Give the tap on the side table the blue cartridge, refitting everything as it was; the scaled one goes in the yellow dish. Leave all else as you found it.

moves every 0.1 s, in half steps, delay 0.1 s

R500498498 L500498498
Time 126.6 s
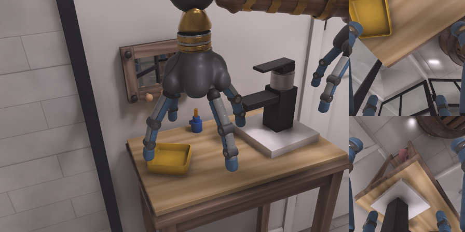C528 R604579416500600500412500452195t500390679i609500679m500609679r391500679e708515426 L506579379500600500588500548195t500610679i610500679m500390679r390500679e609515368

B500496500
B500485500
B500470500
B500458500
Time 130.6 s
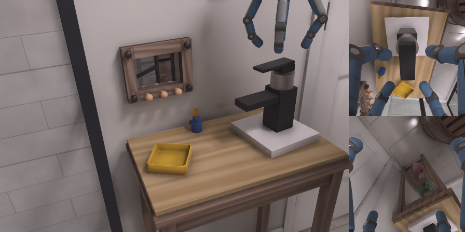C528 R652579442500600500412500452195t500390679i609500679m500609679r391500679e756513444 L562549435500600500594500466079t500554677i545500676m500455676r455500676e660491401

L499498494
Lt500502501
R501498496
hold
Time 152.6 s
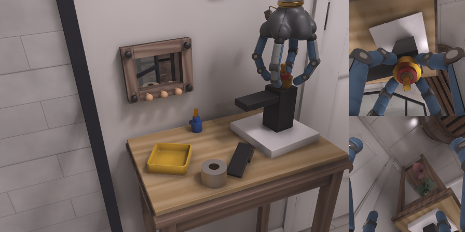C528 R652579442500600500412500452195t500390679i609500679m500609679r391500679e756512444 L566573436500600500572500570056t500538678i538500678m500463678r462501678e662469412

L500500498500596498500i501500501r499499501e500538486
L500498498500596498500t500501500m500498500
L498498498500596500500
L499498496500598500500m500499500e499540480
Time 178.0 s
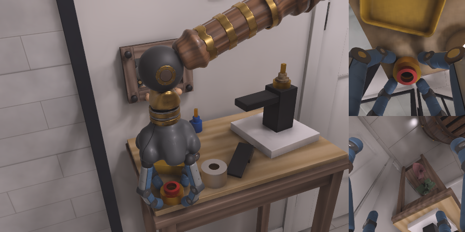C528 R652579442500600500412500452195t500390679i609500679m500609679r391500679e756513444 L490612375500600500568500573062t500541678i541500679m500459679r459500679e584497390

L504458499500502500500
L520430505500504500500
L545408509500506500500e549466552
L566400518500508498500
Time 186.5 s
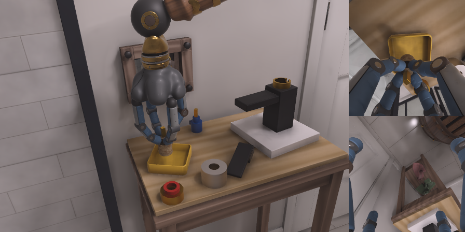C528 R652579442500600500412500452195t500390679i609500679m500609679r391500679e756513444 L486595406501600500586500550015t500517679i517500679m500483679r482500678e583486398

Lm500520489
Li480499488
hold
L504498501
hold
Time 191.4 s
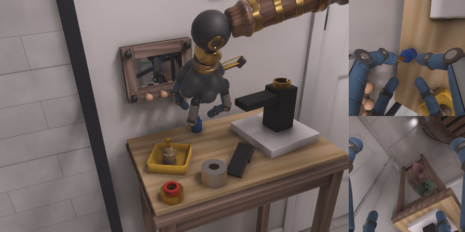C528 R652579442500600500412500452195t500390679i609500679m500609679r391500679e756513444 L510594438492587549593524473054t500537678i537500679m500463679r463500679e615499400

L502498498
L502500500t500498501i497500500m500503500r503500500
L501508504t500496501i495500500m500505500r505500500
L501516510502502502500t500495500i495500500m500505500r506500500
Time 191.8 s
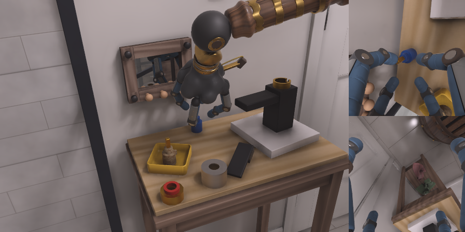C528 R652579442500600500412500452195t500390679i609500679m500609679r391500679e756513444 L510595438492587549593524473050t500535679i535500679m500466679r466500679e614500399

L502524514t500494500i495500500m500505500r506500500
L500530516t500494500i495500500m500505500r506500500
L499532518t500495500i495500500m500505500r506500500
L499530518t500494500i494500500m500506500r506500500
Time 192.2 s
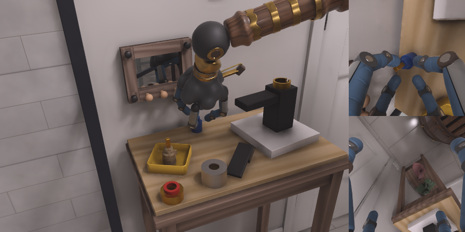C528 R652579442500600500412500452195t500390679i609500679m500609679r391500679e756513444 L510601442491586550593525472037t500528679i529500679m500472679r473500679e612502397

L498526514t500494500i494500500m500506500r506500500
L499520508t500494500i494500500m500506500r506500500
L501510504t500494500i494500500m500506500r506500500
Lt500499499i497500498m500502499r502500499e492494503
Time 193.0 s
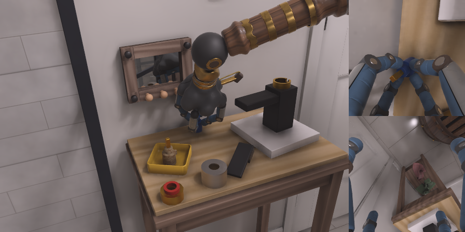C528 R652579442500600500412500452195t500390679i609500679m500609679r391500679e756513444 L509606445491587549593525472023t500520678i524501679m500478679r479500678e610502397

Lm500513493r513501494
hold
L503498496
L509494477
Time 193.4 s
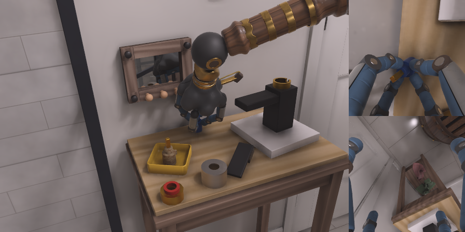C528 R652579442500600500412500452195t500390679i609500679m500609679r391500679e756513444 L509606445491587549593525472023t500520678i524501679m500478679r479500679e610502397

L517492454t500494497i487498494m501511495r511501495
L521494438t500495498i490498496m501509496r510500496
L524496435t500494497i489498494m502510495r511500494e525514492
L522504443i487499494m502512494r513500494e519512493
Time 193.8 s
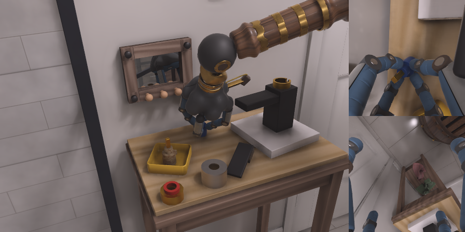C528 R652579442500600500412500452195t500390679i609500679m500609679r391500679e756513444 L514605433491586550593526472023t500520679i523501679m499478679r478500679e617505395

L516506458t500492496i486499493m502513493r514500493
L507504477t500494497i488498494m502511494r512500494
Lt500496498i490498495m501510495r509500495
Lt500497498i488497494m501511495r510500495
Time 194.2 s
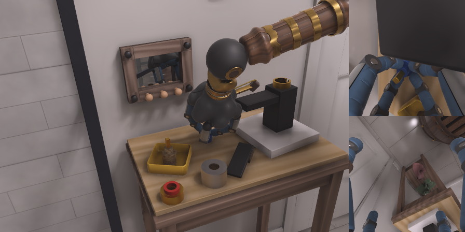C528 R652579442500600500412500452195t500390679i609500679m500609679r391500679e756513444 L516605428491586550593526472021t500518677i523501679m500478679r481500678e619507394

Lt500496498i486497493m501512494r510499495
L500498498500500500500i485497493m501513494
Li486497493r511499494
Lt500496498i486499494m500513494r511500494
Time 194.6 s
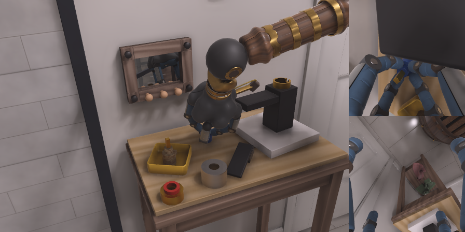C528 R652579442500600500412500452195t500390679i609500679m500609679r391500679e756513444 L516605427491586550593526472018t500516676i523501679m500478679r481500678e619507394

Li487499493
hold
hold
Li487498494
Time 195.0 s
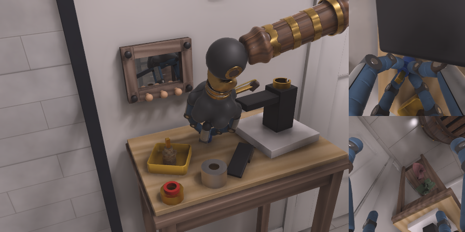C528 R652579442500600500412500452195t500390679i609500679m500609679r391500679e756513444 L515605427491586550592526472016t500515676i523502679m499479679r483501677e619507394

L502504500t500499500i493499497m501506497r505499498
L502506500t500499500i499500500m500501500r501500500
L504508501498500498500t500501500i501500500m500499500r499500500
Lt500503500i501500499m500499499r498501500
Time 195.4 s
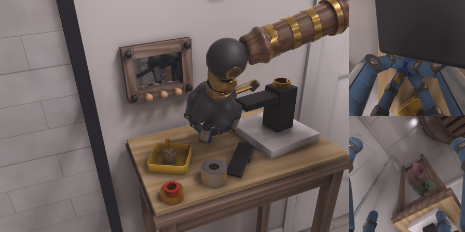C528 R652579442500600500412500452195t500390679i609500679m500609679r391500679e756513444 L516605427491586549593526472017t500514676i525502680m500478679r483500677e619507394

Lt500504500i501500499m499498499r496501500
Lt500504501i501500499m499498500r495501501
Lt500512502i507499499m499493500r489500501
L500500498t500518503i514498500m500486500r485499502
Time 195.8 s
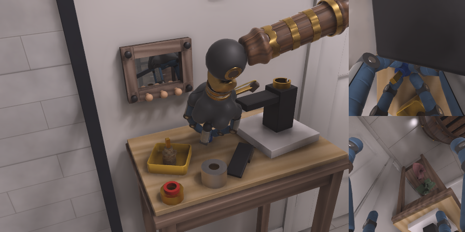C528 R652579442500600500412500452195t500390679i609500679m500609679r391500679e756513444 L516606428491587549593525472028t500521676i528502678m499474679r478501677e619507394

Lr486499502
Lt500508501i507499500m500493500
Li500499500
Lt500501500i498500500
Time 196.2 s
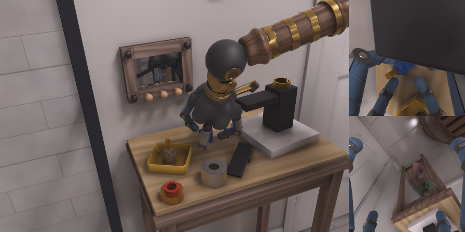C528 R652579442500600500412500452195t500390679i609500679m500609679r391500679e756513444 L516606427491587549593525472054t500536679i538500679m499463679r464500679e619507394

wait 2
L501488494
L504468484
L505442479
L503414478e517476523
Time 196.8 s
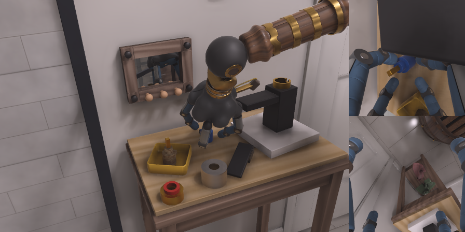C528 R652579442500600500412500452195t500390679i609500679m500609679r391500679e756513444 L516602425491587549593525472054t500536679i537500679m499463679r464500679e622506395

L502396486496496497500e511460534
L500394500486484488500e504442545
L496408512478476483500e493434548
L495432521476474482500m501501500e488438541
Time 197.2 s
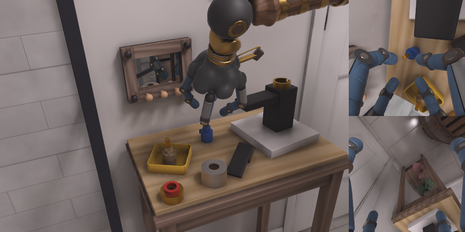C528 R652579442500600500412500452195t500390679i609500679m500609679r391500679e756513444 L517580424492590543596519478054t500536679i537500679m499463679r464500679e624495404

L493468523474474484500e482454528
L493512523472472486500e476472515
L493548519469466488500
L496568514466460487500
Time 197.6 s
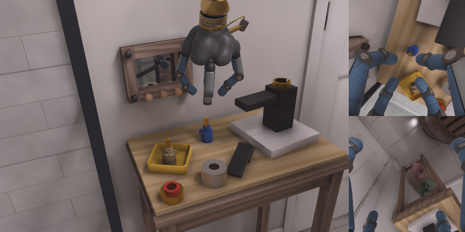C528 R652579442500600500412500452195t500390679i609500679m500609679r391500679e756513444 L515578428496597522600505497053t500536679i537500679m500463678r464500679e619488408

L499566508467462489500
L500550502477474495500
L500532498488486498500
hold
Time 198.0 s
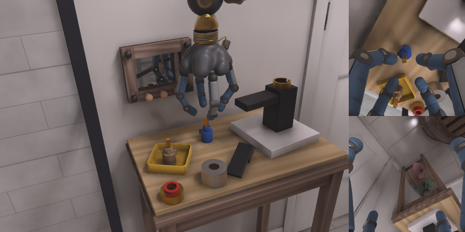C528 R652579442500600500412500452195t500390679i609500679m500609679r391500679e756513444 L515591429500600501598500521053t500536679i537500679m500464678r464500679e612490406

L502500498
hold
L502498498500500500500
hold
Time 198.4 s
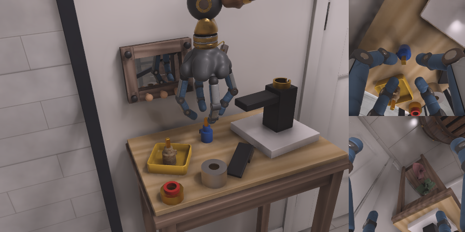C528 R652579442500600500412500452195t500390679i609500679m500609679r391500679e756513444 L515592429500600500598500522053t500536679i537500679m500464678r464500679e612490406

hold
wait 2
L499498496
hold
hold
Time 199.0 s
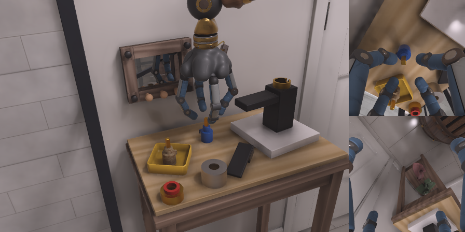C528 R652579442500600500412500452195t500390679i609500679m500609679r391500679e756513444 L515592429500600500598500522053t500536679i537500679m500464678r464500679e612490406

hold
L501490506t500497500i496500500m500504500r504500500
L500484514t500498499i496500499m500503499r505500498
L500494512t500499500i499500500m500501500r502500500
L499510504t500499500i499500500m500501500r502500500
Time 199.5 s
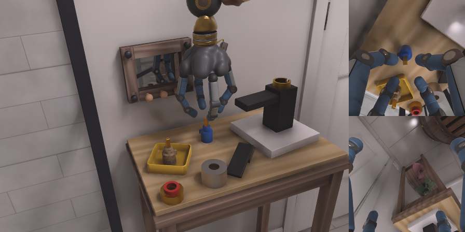C528 R652579442500600500412500452195t500390679i609500679m500609679r391500679e756513444 L515590431500600500598500522048t500534678i534500678m500466678r467500678e611489406

L500512500t500496499i494500498m500506498r506500498
Lt500501500i500500501m499500500r501500500
Lt500498500i496500499m500504499r504500499
Lt500500501i501500501m500498501r497500501
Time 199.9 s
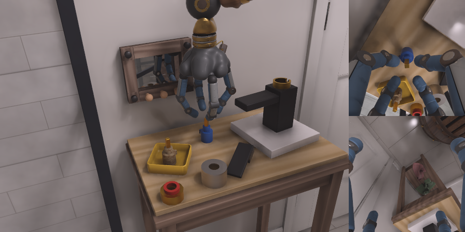C528 R652579442500600500412500452195t500390679i609500679m500609679r391500679e756513444 L515592432500600500598500522045t500533678i532500678m500469678r470500678e611489406

L500500498500496500500t500498500i497500499m500502500r502500499
L502508498500482500500t500497500i497500501m500502501r502500501e490494503
L502516498500470500500t500496500e488494502
L502522500502470500500t500496501i497500501m500503501r503500501
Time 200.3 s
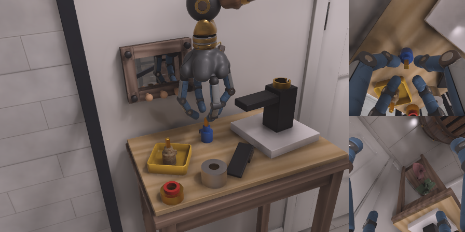C528 R652579442500600500412500452195t500390679i609500679m500609679r391500679e756513444 L515594432500600500594500534039t500529678i529500679m500470678r472500679e610489406

L502528500500478500500t500496500i495500500m500504500r504500500
L502530498500486500500t500495500i495500500m500504500r505500500
L500530498500490500500t500495500i495500500m500505500r505500500
L501526496t500496500i495500500m500504500r505500500
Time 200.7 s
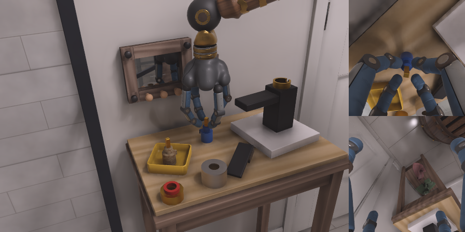C528 R652579442500600500412500452195t500390679i609500679m500609679r391500679e756513444 L515601432501600500589500546029t500524679i524500679m500475679r476500679e607491404

L500518498t500495500i494500500m500505500r505500500
L502508498502500502500t500495500i494500500m500505500r505500500
L500502498t500495500i494500500m500505500r505500500
Lt500495500i499500499m500505500r501500500
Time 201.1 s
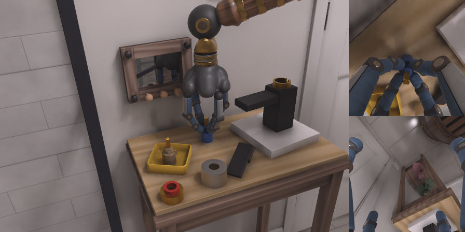C528 R652579442500600500412500452195t500390679i609500679m500609679r391500679e756513444 L515604432500600500589500546019t500518679i519500680m500479679r481500680e607492403

Lt500498498i494500496m500505497r505500497
Lt500494496i488500494m500510494r511500494
Lt500491494i483500491m500515491r516500491
hold
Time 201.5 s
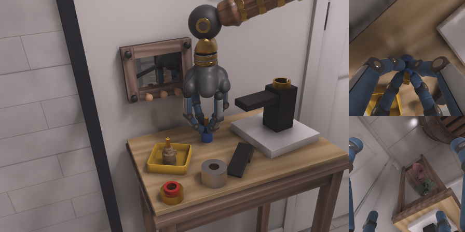C528 R652579442500600500412500452195t500390679i609500679m500609679r391500679e756513444 L515604432500600500589500546017t500517678i517500679m500481679r482500679e607492403

hold
L503472496500512500500
L503442496500528500500
L508414501500552500500
L516398500500572498500
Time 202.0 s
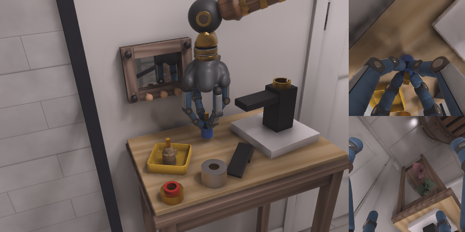C528 R652579442500600500412500452195t500390679i609500679m500609679r391500679e756513444 L515596432500600500595500532017t500517678i517500679m500481679r482500679e612490406

L526392502500584500500
L536394501498586500500
L552398501498590500500e556496506
L570404504498594498500e566500502
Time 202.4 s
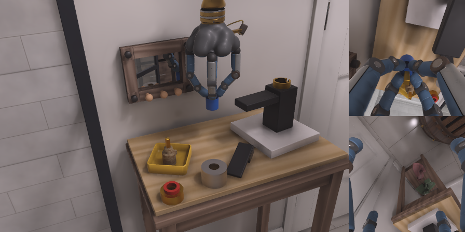C528 R652579442500600500412500452195t500390679i609500679m500609679r391500679e756513444 L522573433499600501595501470017t500517678i517500679m500481679r482500679e625489408

L588418505498596500500e578510493
L604436505498596500500e583522482
L614456506498596498500e585532470
L618476507498594498500e583542457
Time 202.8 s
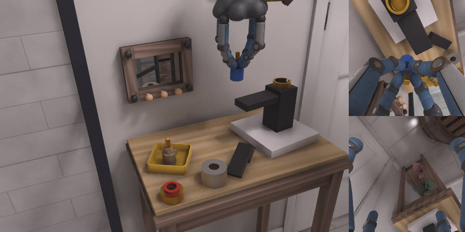C528 R652579442500600500412500452195t500390679i609500679m500609679r391500679e756513444 L542556434499600501551501414017t500517678i517500679m500481679r482500679e646494403

L608496506498588500500e572546450
L592516503498576500500e554546449
L563528501498554498500e530536460
L528534500498528498500
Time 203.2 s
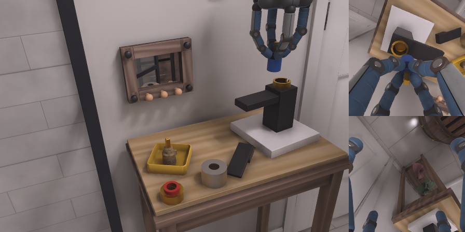C528 R652579442500600500412500452195t500390679i609500679m500609679r391500679e756513444 L565556436499600501492501400017t500517678i517500679m500481679r482500679e659504392

L506526499500510498500
hold
L501502496500500498500
L501498496
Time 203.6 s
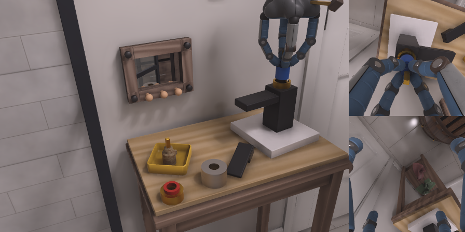C528 R652579442500600500412500452195t500390679i609500679m500609679r391500679e756513444 L566561436500600501484500401017t500517678i517500679m500481679r482500679e659506390

hold
hold
L499502496500502498500
L501504496
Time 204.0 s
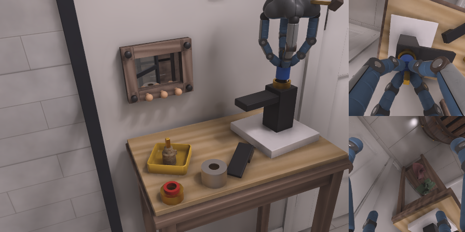C528 R652579442500600500412500452195t500390679i609500679m500609679r391500679e756513444 L567561436500600500483500401017t500517678i517500679m500481679r482500679e659506390

L500506498i485499492
L500508498
L499510496
L499508496
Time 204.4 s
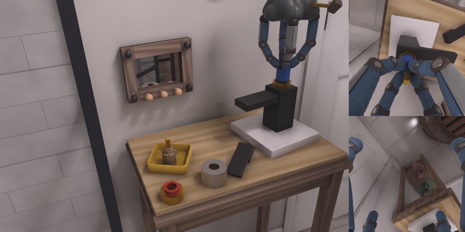C528 R652579442500600500412500452195t500390679i609500679m500609679r391500679e756513444 L567563436501600500483500402017t500517678i517500679m500481679r482500679e659506390

L500508498
L500510498
L499510496
L499508496
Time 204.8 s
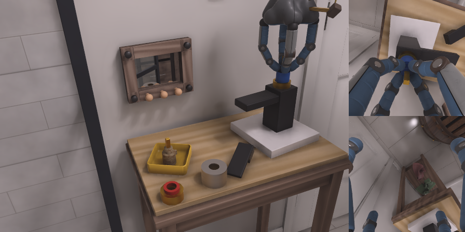C528 R652579442500600500412500452195t500390679i609500679m500609679r391500679e756513444 L567565436501600500483501402017t500517678i517500679m500481679r482500679e659507389

L500508498
L498512498
L499516496
L499516496
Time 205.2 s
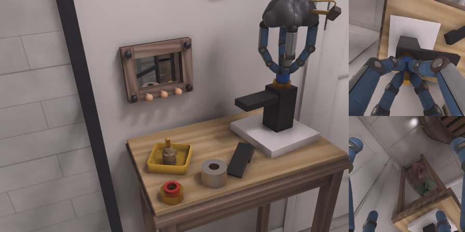C528 R652579442500600500412500452195t500390679i609500679m500609679r391500679e756513444 L567566436501600500483501402016t500517678i517500679m500481678r482500679e658508389

L498516498
L498518498
L499520496e498502500
L499518496
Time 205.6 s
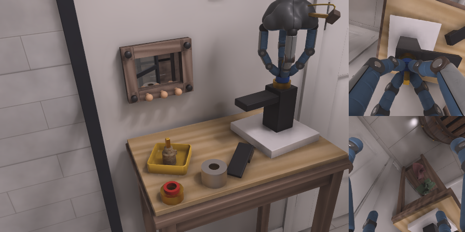C528 R652579442500600500412500452195t500390679i609500679m500609679r391500679e756513444 L567568436501600500483501402016t500517678i517500679m500481678r482500678e658508388

L501518496
hold
L499504496
L499498496
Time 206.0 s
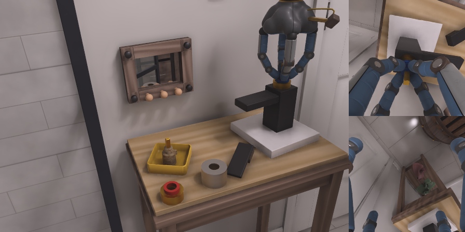C528 R652579442500600500412500452195t500390679i609500679m500609679r391500679e756513444 L567570436501600501483501402016t500517678i517500679m500481678r482500678e658508388

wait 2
L501498496
hold
Lt500493496i488499493m500512493r513499493
Lt500497498i495500497m500505497r506500497
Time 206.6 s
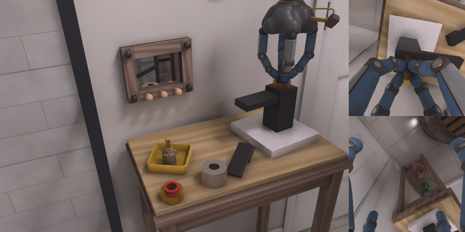C528 R652579442500600500412500452195t500390679i609500679m500609679r391500679e756513444 L567570436501600500483501402019t500518678i519500679m500479679r480500679e659508388

Lt500501500i501500500m500499500r499500500
L500500498i501500500
Lt500502500i501500500m500499500r498500500
Lt500502500i502500500m500498500r498500500
Lt500505500i505500500m500496500r496500500
Lt500510501i511500500m500490500r490500500
Lt500515500i515500500m500486500r486500500
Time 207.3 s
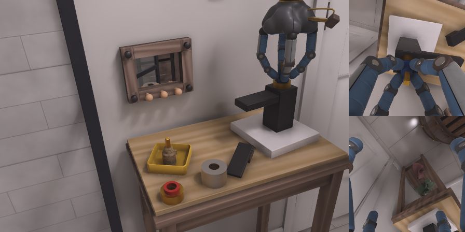C528 R652579442500600500412500452195t500390679i609500679m500609679r391500679e756513444 L567570436501600500483501402030t500524679i524500679m500475679r476500679e659508388

Lt500517500i518500500m500483500r483500500
Lt500515500i516500500m500485500r484500500
hold
hold
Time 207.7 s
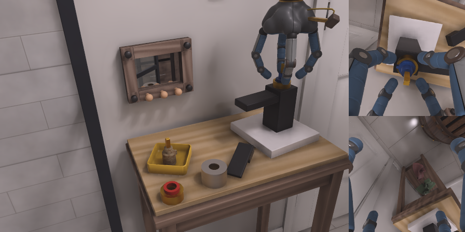C528 R652579442500600500412500452195t500390679i609500679m500609679r391500679e756513444 L567570436501600500483501402067t500543679i543500679m500457679r457500679e659508388

Lr498500500
hold
L499498496
L499496496
L497480495500494500500
L491462491500486500500
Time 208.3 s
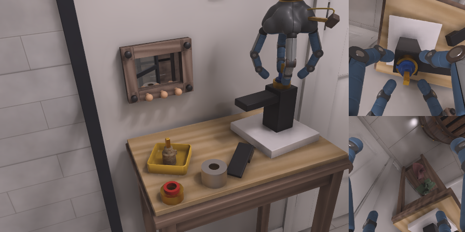C528 R652579442500600500412500452195t500390679i609500679m500609679r391500679e756513444 L567569436501600500483500401070t500544679i545500679m500455679r455500679e659508388

L468462471500466500500e488474529
L439476449500446500500e471470536
L419496434500432500500e452474538
L408514424498422500500e439480534
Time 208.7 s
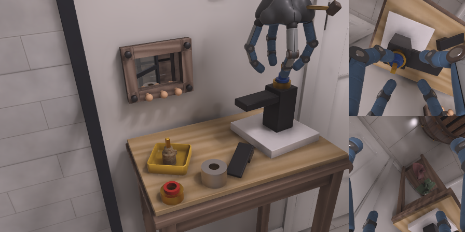C528 R652579442500600500412500452195t500390679i609500679m500609679r391500679e756513444 L557563428501600501515501401070t500544679i545500679m500455679r455500679e653502395

L406526422498420500500e431482530
L408532422500420500500e426484526
L410536424500420502500e422484521
L410540424500420502500e417484518
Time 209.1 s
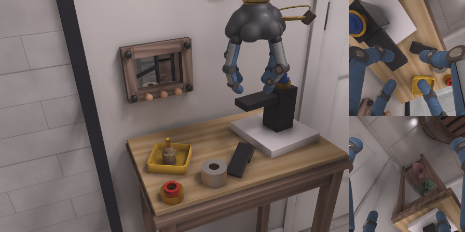C528 R652579442500600500412500452195t500390679i609500679m500609679r391500679e756513444 L537569412501600500569499428070t500544679i545500679m500455679r455500679e637498401

L412544425500420502500e409486513
L412546425500420502500e406488507
R500498498 L412548427500422502500e403488498
L413552429500422502500e400490492
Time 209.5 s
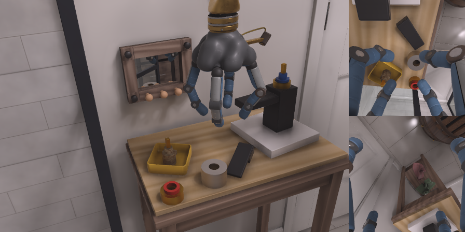C528 R652579442500600500412500452195t500390679i609500679m500609679r391500679e756513444 L517579396501600501598499482070t500544679i545500679m500455679r455500679e616495403

L415556429500420502500e399492483
L417558431500420502500e398494475
L426560439500426502500e408498468
L439560449500434502500e420502464
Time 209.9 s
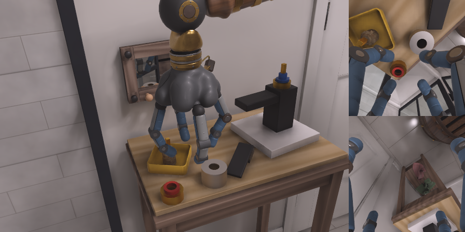C528 R652579442500600500412500452195t500390679i609500679m500609679r391500679e756513444 L498592381502600500591498542070t500544679i545500679m500455679r455500679e593493398

L461552464499452504500e446506470
L482540481499472504500
L495522495499486504500
L502506500500496502500
